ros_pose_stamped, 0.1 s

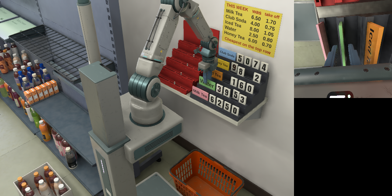R 517 52 113, 0 -1 -100, 100 8 0, 25. Base. Camera -551 -884 1016, 46 67 -58, 79 -61 -7
pose: {position: {x: 0.5171, y: 0.0523, z: 0.1125}, orientation: {x: 0.679, y: 0.735, z: -0.003, w: 0.003}}
gripper: {position: 0.0249}
base: {forward: 0.0000, left: 0.0000, turn_left: 0.000}

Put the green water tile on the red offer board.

pose: {position: {x: 0.5171, y: 0.0523, z: 0.1127}, orientation: {x: 0.679, y: 0.735, z: -0.003, w: 0.003}}
gripper: {position: 0.0000}
base: {forward: 0.0001, left: 0.0000, turn_left: 0.000}
